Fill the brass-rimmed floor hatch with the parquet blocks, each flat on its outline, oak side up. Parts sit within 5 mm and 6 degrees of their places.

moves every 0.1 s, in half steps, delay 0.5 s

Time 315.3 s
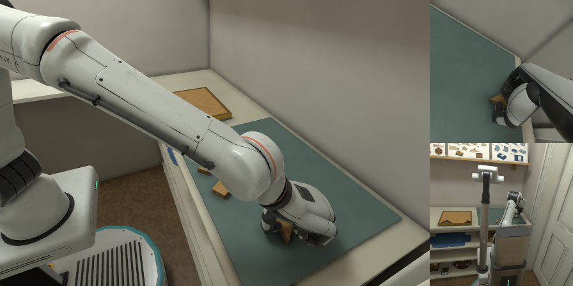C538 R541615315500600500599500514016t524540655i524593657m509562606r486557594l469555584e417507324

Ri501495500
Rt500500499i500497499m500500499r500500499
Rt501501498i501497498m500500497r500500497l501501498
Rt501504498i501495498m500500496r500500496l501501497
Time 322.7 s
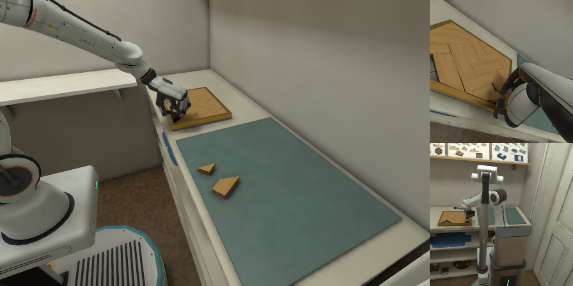C538 R455607442500600499597500523000t525552652i526579653m509564589r485561580l469559573e380496349

Rt500504499i500498500
R500498496
R502496494t501504499i501496499
R503494493t501503499i501497499
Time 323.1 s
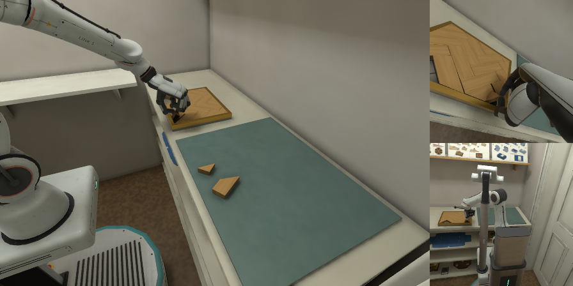C538 R455607442500600499597501523000t525553653i527577654m509564588r486561579l468559572e380495349

R505490489i500497499
R506488487t500503499
R506484487i500497500
R504480491i500498500
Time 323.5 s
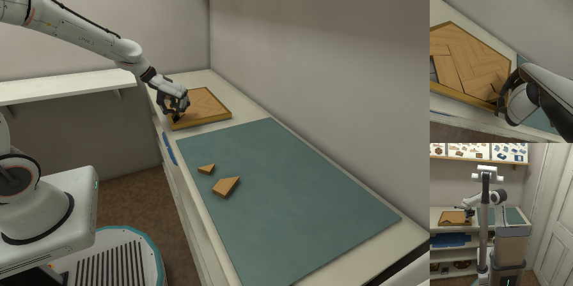C538 R455606442500600499597501523000t524554653i526576655m509564588r486561579l468559572e379495349

R501476494
R500478496t501505499i501497499m500500501
R502480494t501506498i501495498
R502484494t501507497i501494497
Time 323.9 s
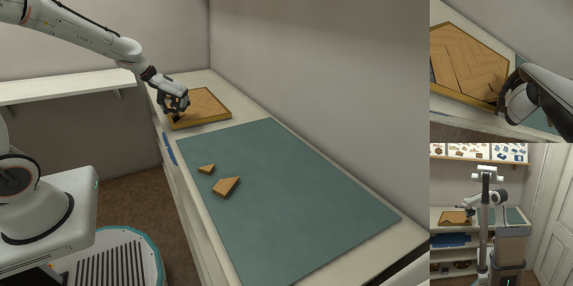C538 R456605440500600499597501523000t525556653i527574655m509564588r486561579l468559572e379495346

R502486496t501508497i501493497
R501490498t501509496i501492496
Rt501508496m500501499r500501499l500501499
Rt501503499i501497499m500501496r500501497l500501498
